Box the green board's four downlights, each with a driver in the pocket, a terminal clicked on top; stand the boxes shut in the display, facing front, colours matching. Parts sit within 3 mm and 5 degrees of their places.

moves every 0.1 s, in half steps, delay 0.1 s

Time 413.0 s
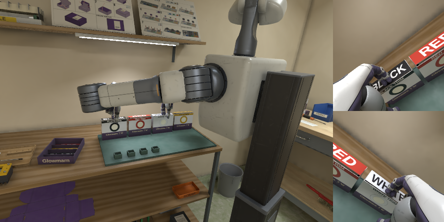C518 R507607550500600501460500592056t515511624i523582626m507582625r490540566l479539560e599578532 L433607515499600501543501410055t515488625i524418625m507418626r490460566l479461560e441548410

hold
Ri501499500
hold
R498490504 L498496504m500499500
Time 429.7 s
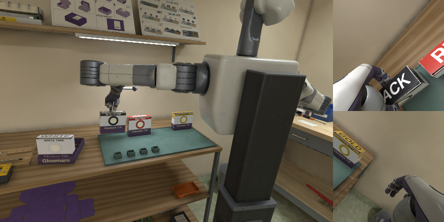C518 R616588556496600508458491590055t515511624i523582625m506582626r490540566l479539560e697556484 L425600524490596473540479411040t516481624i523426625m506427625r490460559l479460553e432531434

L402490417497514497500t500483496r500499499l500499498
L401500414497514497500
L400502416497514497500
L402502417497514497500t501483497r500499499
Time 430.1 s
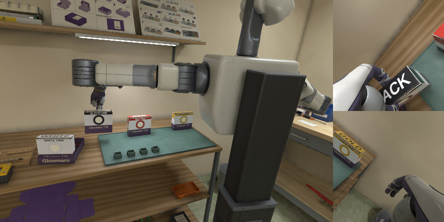C518 R616588556496600509458491590055t515511624i523582625m506582626r490540566l479539560e697556484 L407597509490595472531476408040t515481624i523426625m506426625r490459557l478459551e432529421

L402502417497516497500
L403504415497516497500
L403502415496514498500r500498499
L415504418496512498500
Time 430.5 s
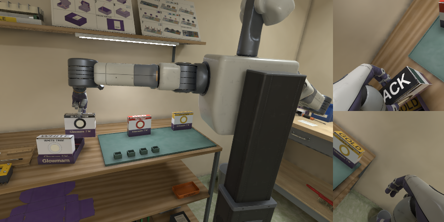C518 R616588556496600509458491590055t515511624i523582625m506582626r490540566l479539560e697556484 L388597493489595471522474406040t515481624i523426625m506426625r490458556l478459551e432528413

L436508424496510498500
L462512435498508499500
L486514445
L499512461e505500476
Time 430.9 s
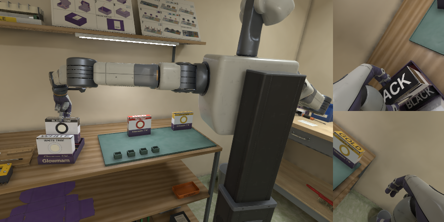C518 R616588556496600509458491590055t515511624i523582625m506582626r490540566l479539560e697556484 L374599479489595470515472405040t515481624i523426625m506426625r490457556l478459551e433527410

Re497504501 L503506482e503506486
hold
L501498503
L502500501498500499500
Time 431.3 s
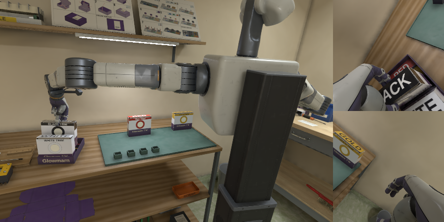C518 R616588556496600509458491590055t515511624i523582625m506582626r490540566l479539560e697556484 L374600473488595470514472405040t515481624i523426625m506426625r490457556l478459551e434528406

hold
hold
L503506497498500499500
L505514493
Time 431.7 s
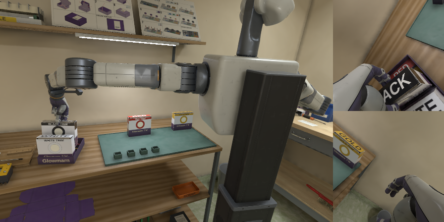C518 R616588556496600508458491590055t515511624i523582625m506582626r490540566l479539560e697556484 L374600473488595470514471405040t515481624i523426625m506426625r490457556l478459551e433528407

L505524493498500499500
L502526494
L501526498
L500524500
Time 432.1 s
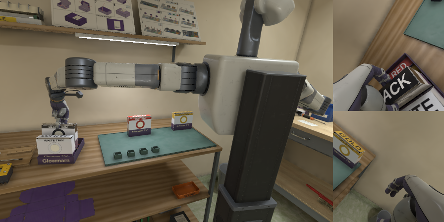C518 R616588556496600509458491590055t515511624i523582625m506582626r490540566l479539560e697556484 L375604472489594469514470406040t515481624i523426625m506426625r490457556l478459551e433528407

L500520500
L501516503
L501516503
L502518501
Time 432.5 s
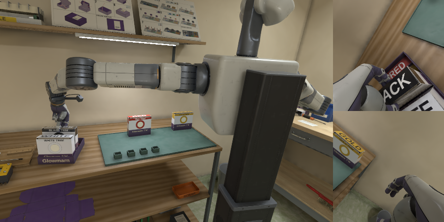C518 R616588556496600509458491590055t515511624i523582625m506582626r490540566l479539560e697556484 L375609472489594469514470406040t515481624i523426625m506426625r490457556l478459551e433528408

L501520498
L501518498
L500512500
L500504500
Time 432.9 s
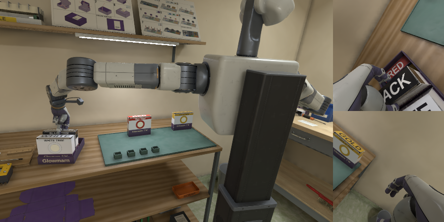C518 R616588556496600509458491590055t515511624i523582625m506582626r490540566l479539560e697556484 L375613472489594469514470406040t515481624i523426625m506426625r490457556l478459551e433529410

hold
hold
L499498502t501491499i500505500m500505499
L498498506t500499500i500501500m500501500
Lt500502500i500498500m500498500
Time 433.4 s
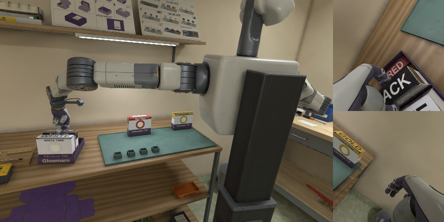C518 R616588556496600509458491590055t515511624i523582625m506582626r490540566l479539560e697556484 L375613472489594469514470406040t515481624i523426626m506426625r490457556l478459551e433529410

L501494503t500504500i500496500m500496500
L502470496t500505500i500494500m500494500r500501502l500501501
L509446495r500504503l500502505
L535434514500498500500t500501500i500498500r500501505
